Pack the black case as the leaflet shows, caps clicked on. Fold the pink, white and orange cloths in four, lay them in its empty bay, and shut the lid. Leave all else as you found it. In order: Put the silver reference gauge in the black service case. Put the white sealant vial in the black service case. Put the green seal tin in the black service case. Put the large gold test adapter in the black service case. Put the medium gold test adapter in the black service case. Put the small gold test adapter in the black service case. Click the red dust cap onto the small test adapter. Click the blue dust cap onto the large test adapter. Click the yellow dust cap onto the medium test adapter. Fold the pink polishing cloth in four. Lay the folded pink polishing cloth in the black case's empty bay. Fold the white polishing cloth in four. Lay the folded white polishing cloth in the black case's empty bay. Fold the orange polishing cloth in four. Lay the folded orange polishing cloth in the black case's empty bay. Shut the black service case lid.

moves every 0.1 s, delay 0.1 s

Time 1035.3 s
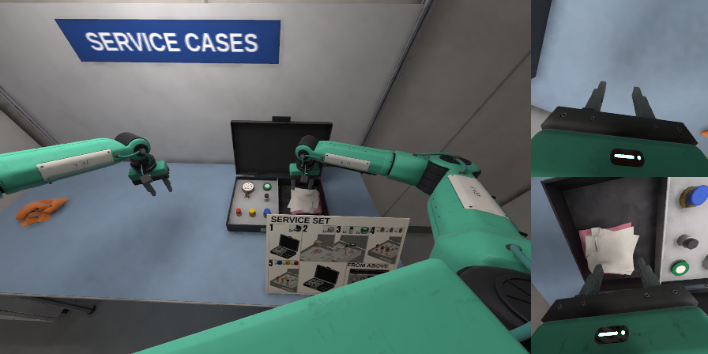C546 R537648378503600500400503499053e614582330 L399635360500600499406500465048e359551280 E486546

R501477504500495502497
R500484503500497502500
R500490502500498501500
R500495500
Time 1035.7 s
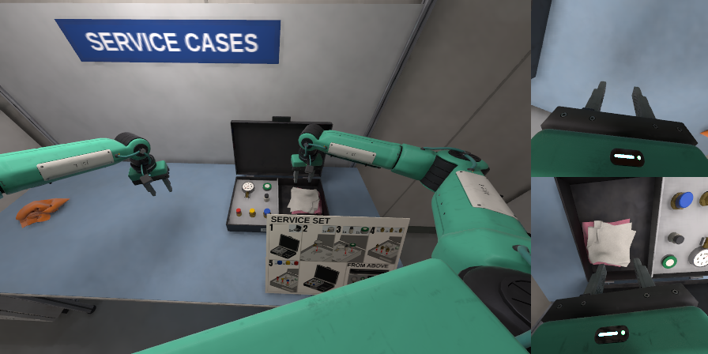C546 R537639380500600500400500492050e616578330 L399635360500600499406500465048e359551280 E486546

hold
hold
E502500
E516498
E542493
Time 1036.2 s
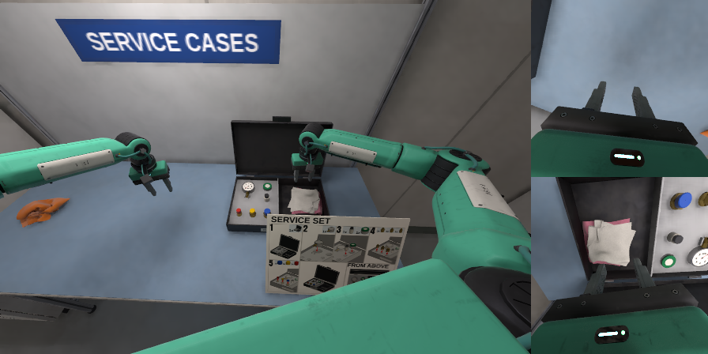C546 R540639380500600500400500494050e617578328 L401635362500600499406500467048e360551282 E487546

E575488
E606482
E629478
E643476
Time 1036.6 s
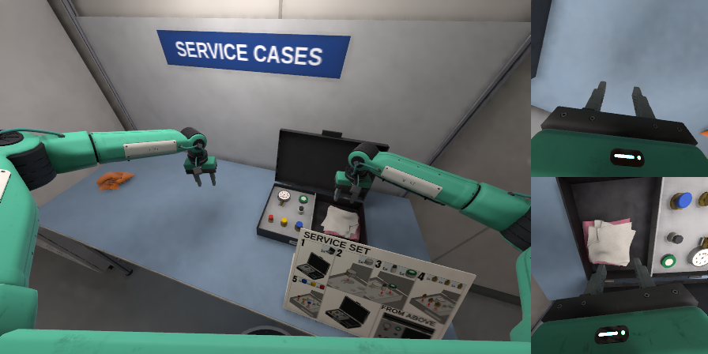C542 R595640351500600500406500533050e646579273 L460637389500600499400500506048e391552332 E510542

E646476
E637478
E616481
E586486
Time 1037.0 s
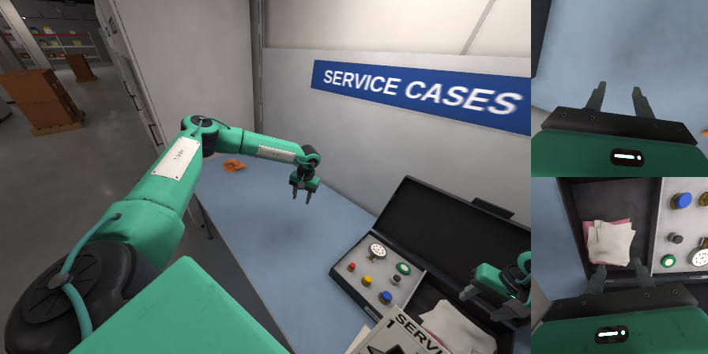C536 R647642274500600500441500581050e644581181 L557639382500600499421500562048e468555374 E544536

E551491
hold
hold
hold
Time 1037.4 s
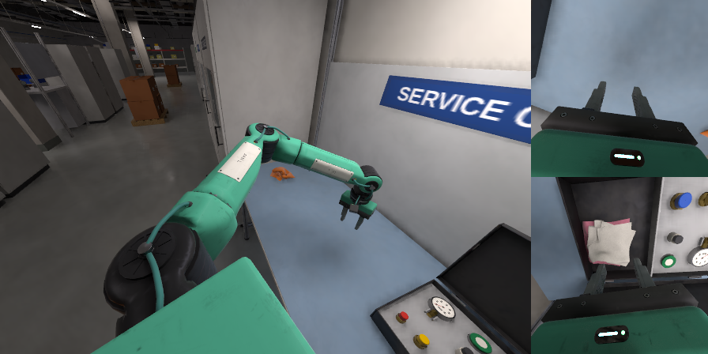C534 R652643247500600500457500590050e633582156 L583639369500600499433500575048e494555377 E554534

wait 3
E498501
E483504
E455510
E420517
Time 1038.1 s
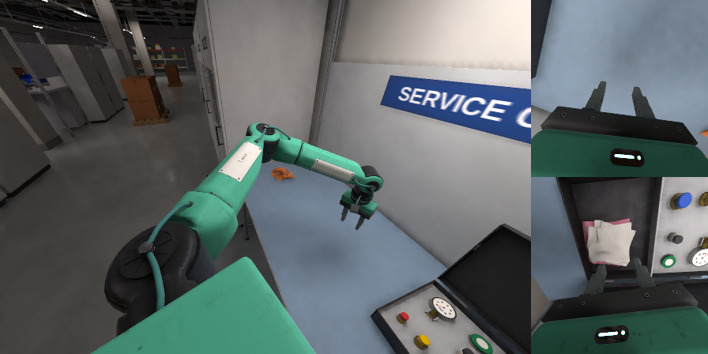C535 R652643253500600500453500588050e636582161 L578639372500600499431500572048e489555377 E552535

E390523
E371527
E366528
E376526
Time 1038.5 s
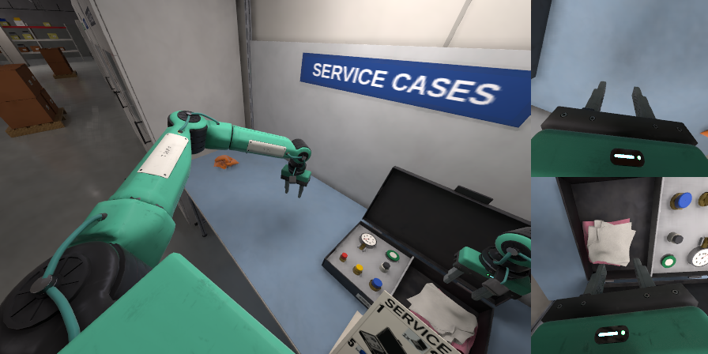C540 R631641311500600500423500564050e652580220 L517637392500600499408500540048e433553362 E530540

E400521
E435513
hold
hold
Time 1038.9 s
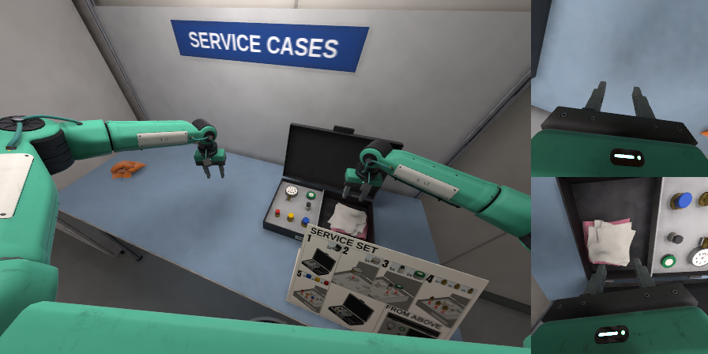C546 R577639364500600500402500520050e638578294 L438635383500600499400500492048e378551316 E502545

hold
hold
hold
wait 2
B501502500
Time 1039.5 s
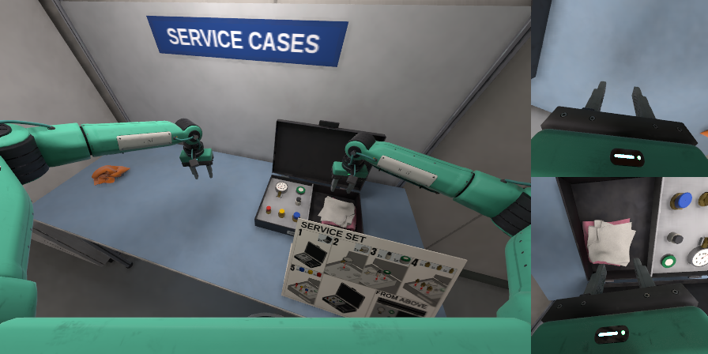C546 R573639366500600500401500517050e637578298 L434635381500600499401500489048e376551313 E500546

B502507501
B505513502
B507519504
B509525505
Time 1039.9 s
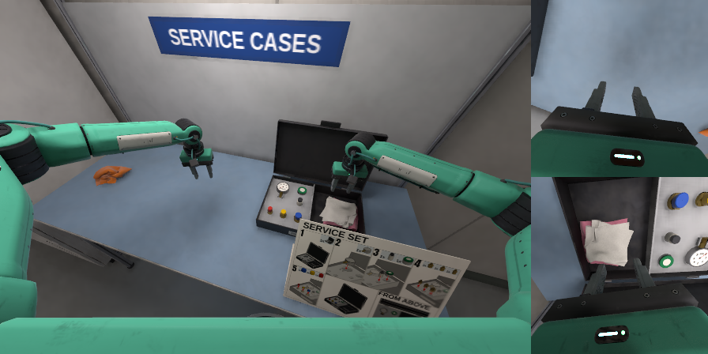C546 R573639367500600500401500517050e634578299 L433635381500600500401500489048e373551314 E500546

B511530505
B513536506
B515541508
B517546509
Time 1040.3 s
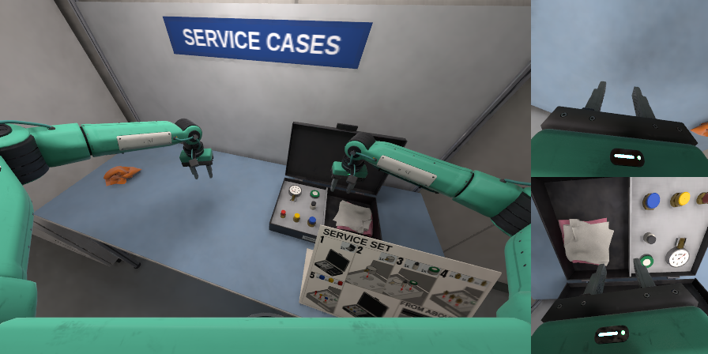C546 R573639366500600500401500517050e633578299 L433635381500600499401500489048e372551314 E500546

R498498499 B518550509
B519554510
B521558511
B522561511
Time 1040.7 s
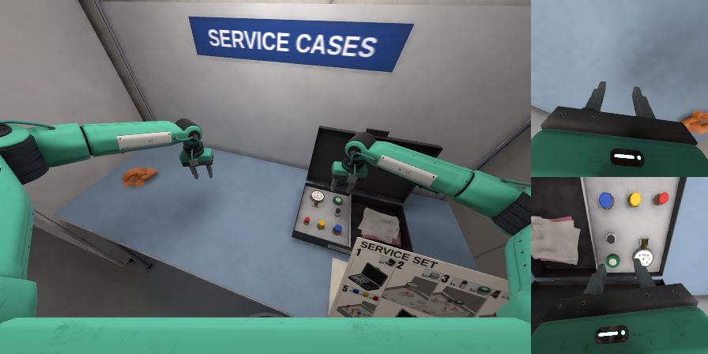C546 R573639366500600500401500517050e632578300 L434635381500600499401500489048e371551314 E500546

B523564511
B523565512
B523566512
B524568512
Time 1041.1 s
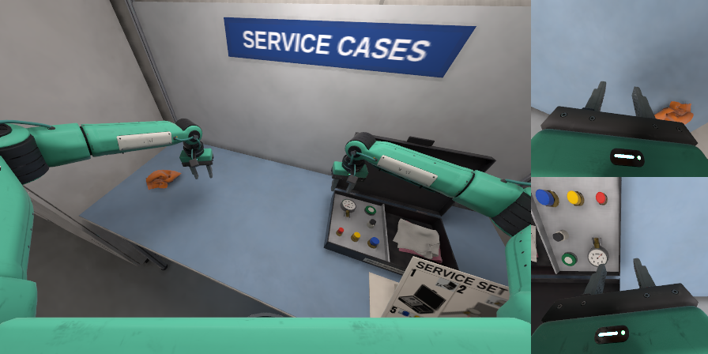C546 R573639366500600500401500517050e633578299 L434635381500600499401500489048e372551314 E500546

B525568513
B524567513
B523567512
B523566512
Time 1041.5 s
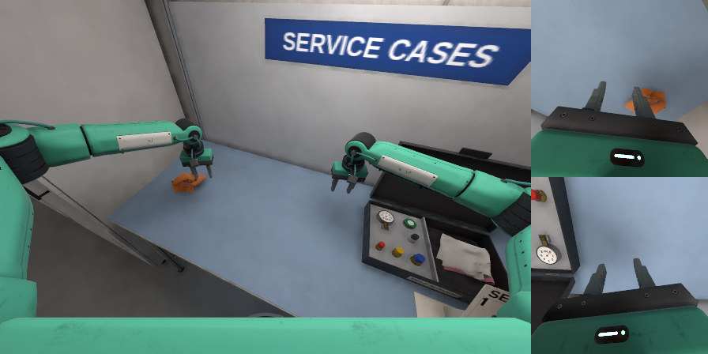C546 R573639366500600500401500517050e633578299 L434636381500600499401500489048e372551314 E500546

B523563512
B522561511
B521558510
B520554510
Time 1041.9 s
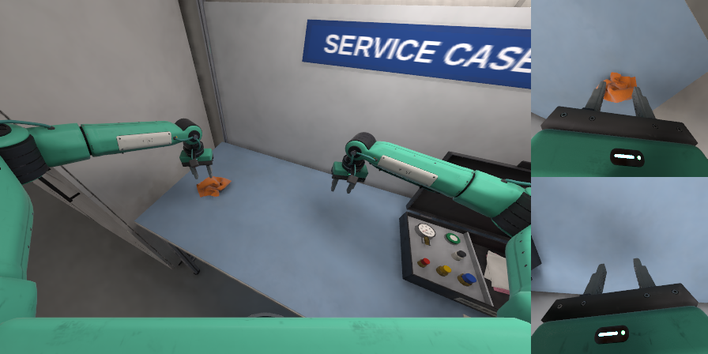C546 R573638366501600500401500517050e633578299 L434635381500600499401500489048e372551314 E500546

B518550509
B516546508
B514541508
B513536507
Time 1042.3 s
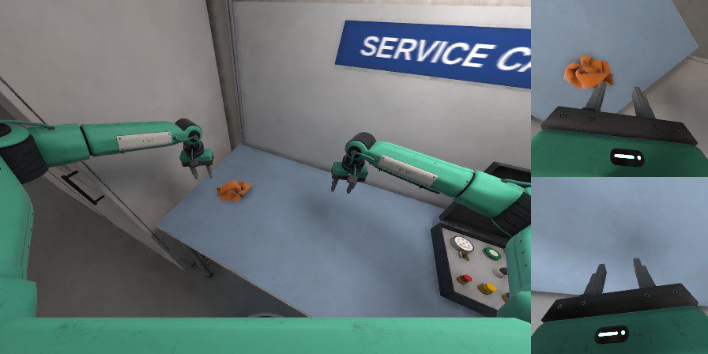C546 R573638366501600500401501517050e635578298 L434636381501600499401500489048e374551313 E500546

B511530505
B509524504
B507519504
B505513503
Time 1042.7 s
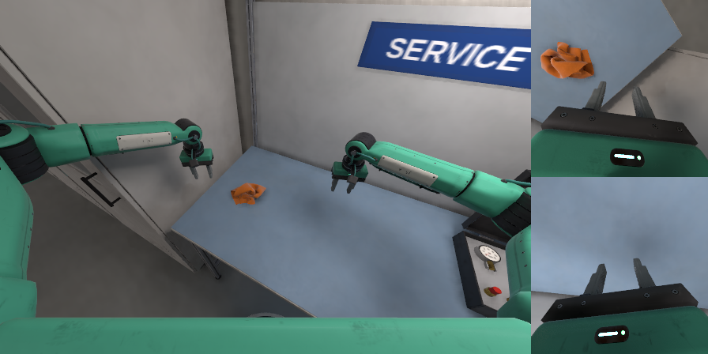C546 R574638366501600500401501517050e636578298 L434636381501600499401501489048e375551313 E500546

B503507501
hold
hold
hold
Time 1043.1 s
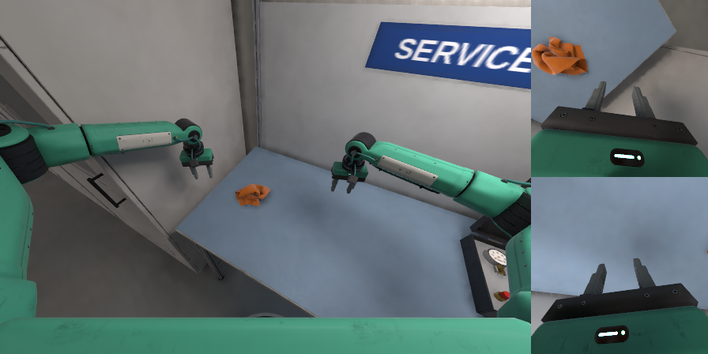C546 R573638366501600500401501517050e637578297 L434635381500600499401500489048e376551313 E500546

hold
hold
hold
hold
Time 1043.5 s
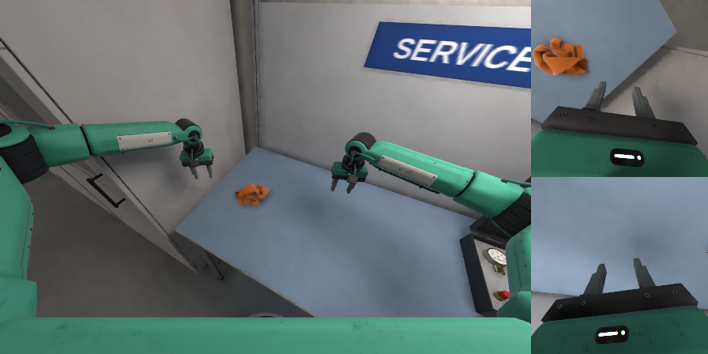C546 R573639366500600500401500517050e637578298 L434635381500600499401500489048e376551313 E500546

hold
R496500500500502500500
R491501503500504500500
R483503507500507500500
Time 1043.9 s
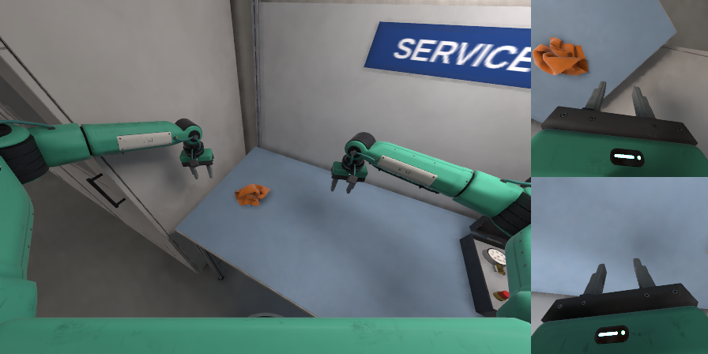C546 R572639366500600500402500518050e636578298 L434635381500600499401500489048e376551313 E500546

R475505510500510500504
R469507513501513500500
R465508515501515500505
R464508515500516500500
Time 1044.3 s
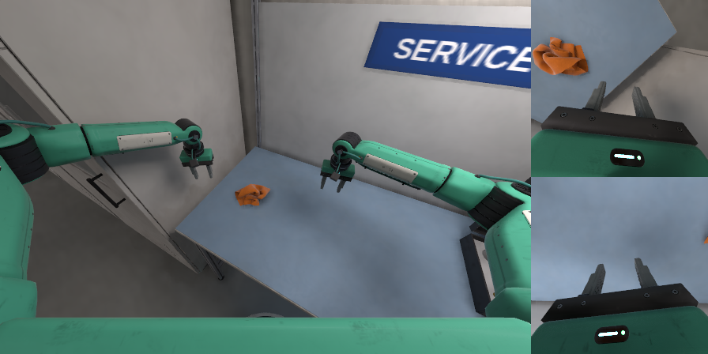C546 R561642372500600500407500535055e625582308 L434635381500600499401500489048e376551313 E500546

R464508515500516500500
R464508515501516500500
R465508515501516500504
R465509515501515500500
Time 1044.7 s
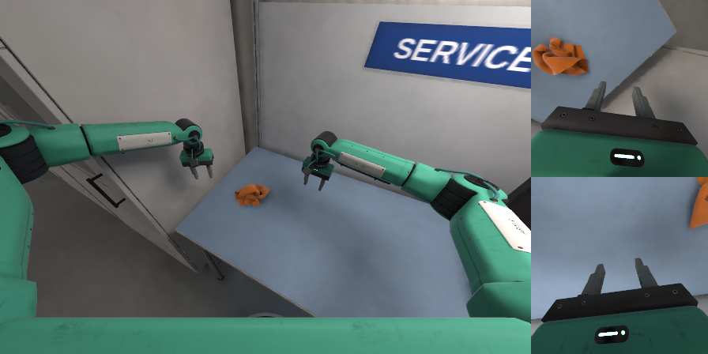C546 R545646379500600500418501557059e611586317 L434635381500600499401500489048e376551313 E500546

R464509514501515500500
R464508514501516500500
R465508515501516500504
R465508515501515500500
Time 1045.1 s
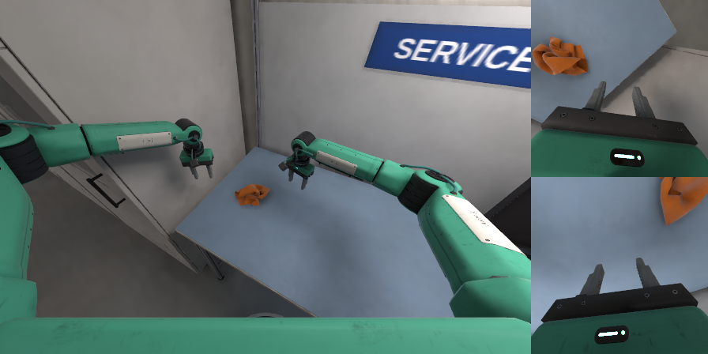C546 R529650386500600500434501576063e595589323 L434635381500600499401500489048e376551313 E500546

R465508515501515500500
R465509515501516501500
R466511515501515501500
R469516514501513500500
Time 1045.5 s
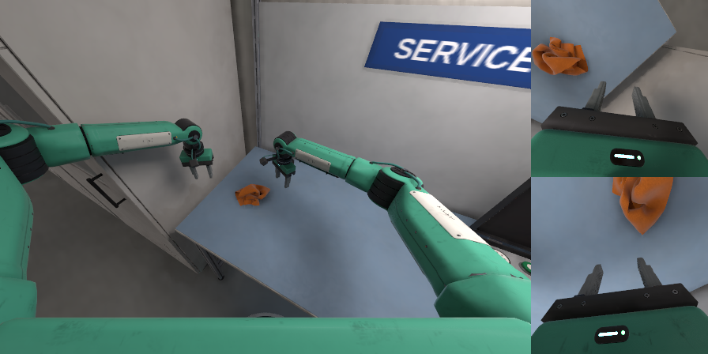C546 R513655393500600500454500589063e577591328 L434635381500600499401500489048e376551313 E500546

R472521512501510500500
R477527511501507500500
R481530510501506500500
R489530505
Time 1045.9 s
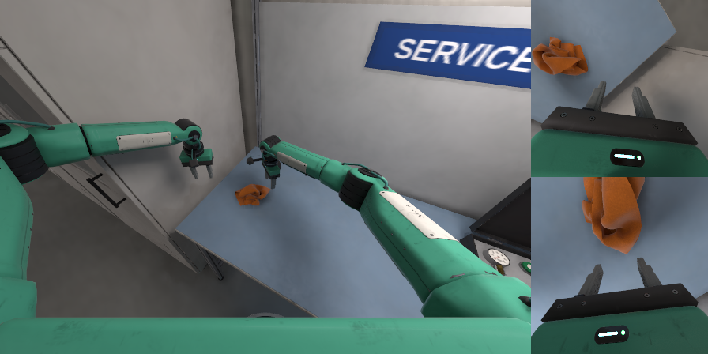C546 R501665399500600499468501595063e558594328 L434635381500600499401500489048e376551313 E500546

R496528501
R501521500
R502511499
R502504498
